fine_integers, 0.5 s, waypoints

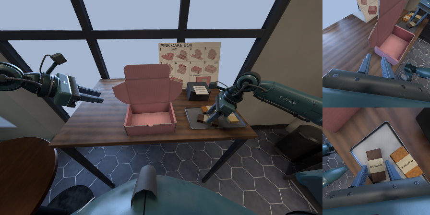R 444 -280 882, 14 30 -94, 90 -44 -1, 52. L 471 197 1014, 44 -62 -65, -87 -47 -14, 30. Base. Head -6 42. Camera 113 -9 1261, 74 -8 -67, -11 -99 0
44403,-27954,88241,-24808,-15489,-4209,5153,47149,19704,101448,21859,-14103,11080,3044,0,0,0,-1060,7322

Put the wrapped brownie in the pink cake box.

44352,-28035,86568,-24827,-15483,-4235,5153,47145,19702,101444,21855,-14118,11082,3044,-6,20,-3,-1060,7317
